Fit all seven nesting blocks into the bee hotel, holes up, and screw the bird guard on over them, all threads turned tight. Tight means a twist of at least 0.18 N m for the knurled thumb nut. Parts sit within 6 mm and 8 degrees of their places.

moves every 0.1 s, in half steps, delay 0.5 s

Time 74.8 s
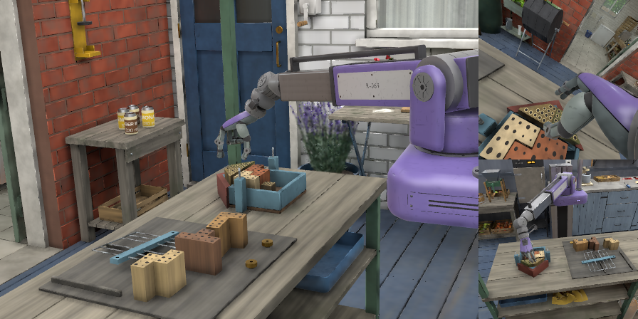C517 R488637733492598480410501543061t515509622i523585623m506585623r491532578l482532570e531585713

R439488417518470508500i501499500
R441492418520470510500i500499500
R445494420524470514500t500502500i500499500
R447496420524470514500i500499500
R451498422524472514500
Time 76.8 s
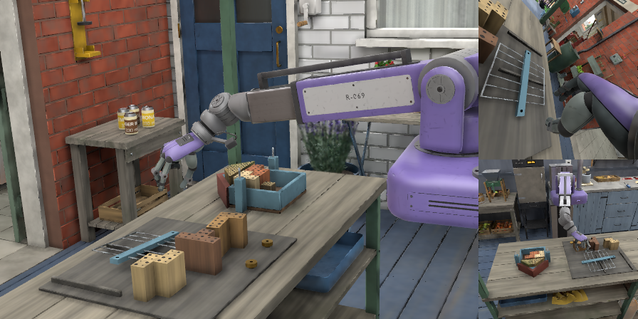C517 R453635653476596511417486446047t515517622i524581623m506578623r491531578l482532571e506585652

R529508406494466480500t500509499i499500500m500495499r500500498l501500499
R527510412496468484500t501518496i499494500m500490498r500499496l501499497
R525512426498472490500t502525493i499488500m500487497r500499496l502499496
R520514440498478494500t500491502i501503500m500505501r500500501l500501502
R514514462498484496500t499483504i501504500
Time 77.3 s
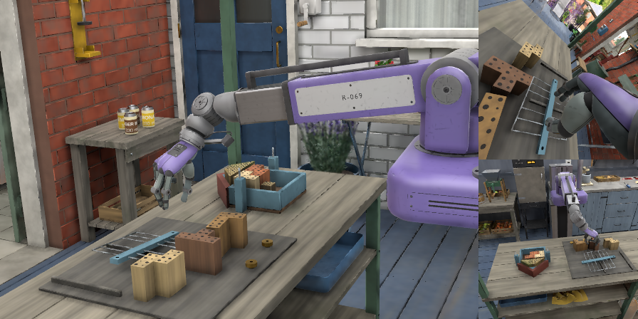C517 R458636627492600502435496424047t515517622i524581623m506578623r491531578l482532571e499583638

R508514478500490498500t499488504i501497500m500503502r500501502l500501502
R504508492t499496500i500496499m500501500l501501501
Rt500497500i500500499m500502500
Rt500496500m500504500
Rl500500501
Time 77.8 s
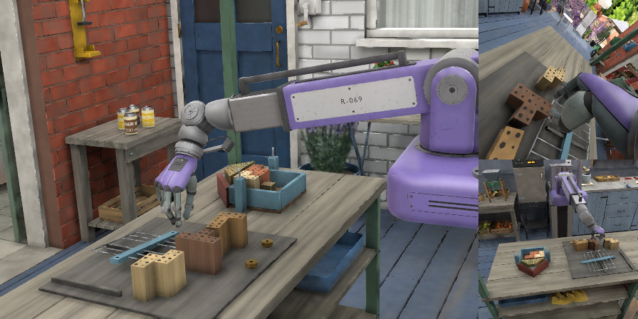C517 R463640610500600500453500412038t516524621i524580624m506575622r491531578l482532570e496585627

hold
hold
hold
hold
R502498502
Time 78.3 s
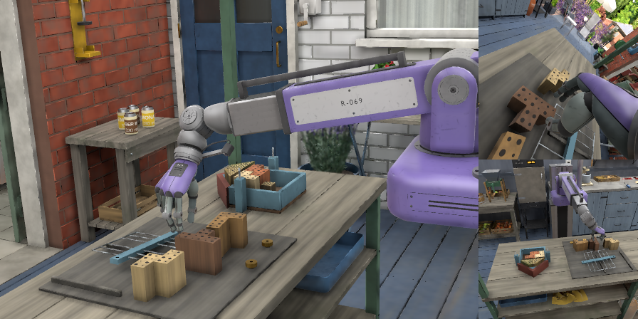C517 R464641609501600501455501411045t515517622i524578623m506578623r491532578l482532571e496586626

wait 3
R504514502498500502500
R504530502
R504542502
R502542502
R504536502
R502522502
R502510502
R502502500
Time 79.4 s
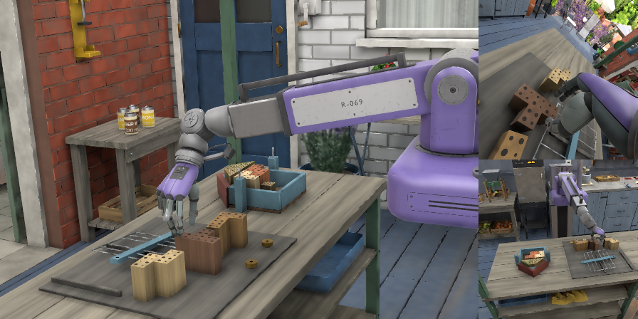C517 R464645609500600500455500411045t515517622i524578623m506578623r491532578l482532571e496590627

hold
hold
hold
Rt500504500i500497500m500497500
Rt500506500i500495500m500495500
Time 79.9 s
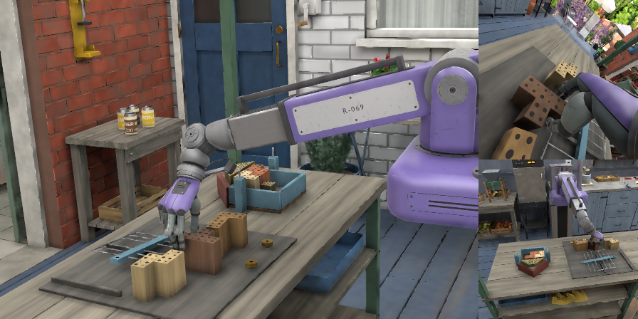C517 R464652610500600500455500411045t515517622i524578623m506578623r491532578l482532571e496595627

Rm500495500
Rt500504500i500497500m500495500
Rt500504500i500496500m500495500
Rt500504500m500495500
Rt500501500i500497500m501500500
Rt500499500i500499501m500501500
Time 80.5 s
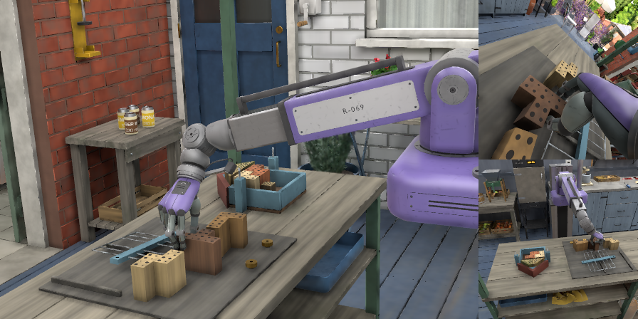C517 R464652609500600500455500411036t515522622i524574623m506573623r491532578l482532571e496595627

Rt500511497i499497500m500494498r500499498l501500499
Rt502521493i499492498m499488496r500499496l501499496
Rt503528490i498488497m499485495l502499496
Rr500499496l502499496
R502486502i499487497m500485495r500499496l502500496
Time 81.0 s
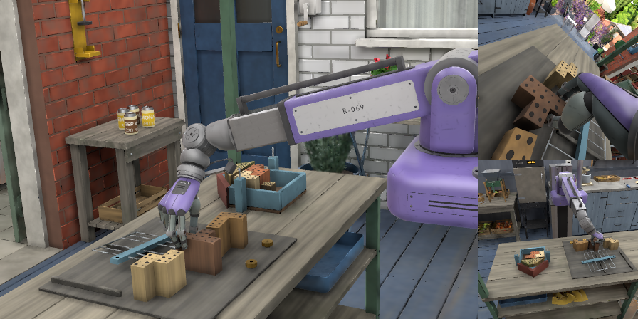C517 R464651609500600500455500411032t515524622i524570623m507571623r491532578l482532571e496595627

R502468502i499487497r500499496l501499496
R502440500r500499496l501499496
R502412500t502527489r500499496l501499496
R500396504500504500500r500499496
R496394512498510500500r500499496
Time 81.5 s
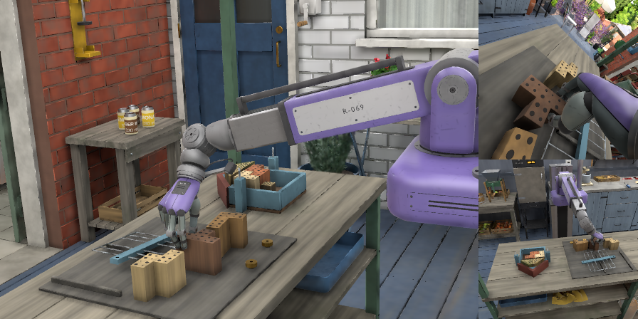C517 R464651610500600500455500411027t516527622i523569623m506569623r492530574l483531565e496594627

R488414524498518500500r500499496l500501499
R482444540500530500500
R478470554500538500500
R478484560500542500500r500500497l500501499
R479488562500542500500
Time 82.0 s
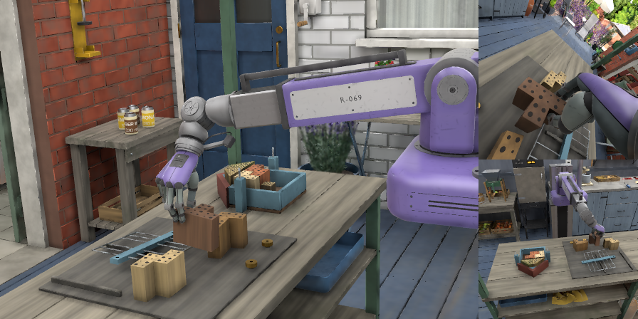C517 R464631610499600500452500412027t515527622i524569623m507569623r492528569l484530559e497578627

R483490562500540500500
R485492564500540500500
R487492566500540500500
R489494568502542500500r500501498
R493494570502542500500
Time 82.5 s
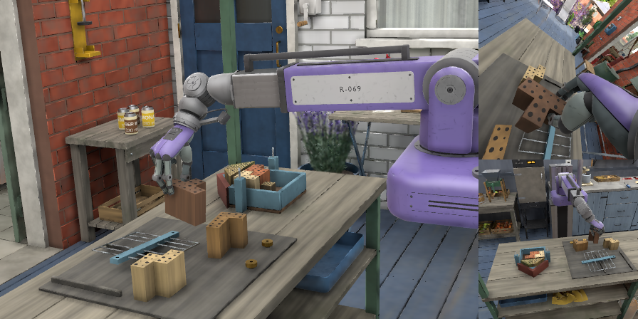C517 R458623623500600499428499431027t515527622i524569623m507569623r492528565l483531557e498571634

R497494570502542500500
R499494572500542500500
R501496574500540500500
R505496574502540500500
R509496574502540500500
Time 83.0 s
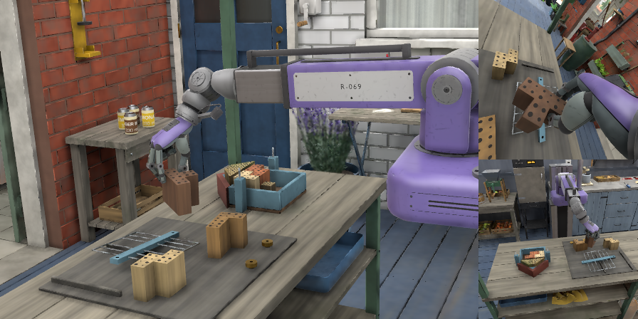C517 R455622637500600500410500457027t515527622i524569623m507569623r492528564l483531556e500570640

R511496574502542500500
R515496574500542500500
R519496574500542500500
R521496574502540500500
R525496574502540500500
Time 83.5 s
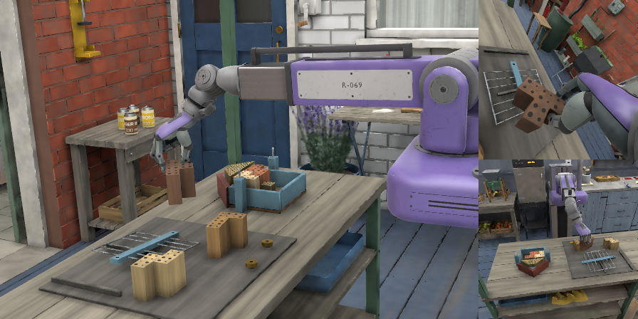C517 R454621658500600500400500495027t515527622i524569623m507569623r492529564l483531556e503569649

R529496574502542500500
R531498572500542500500
R535498570500540500500
R537498570502540500500
R541496568502540500500
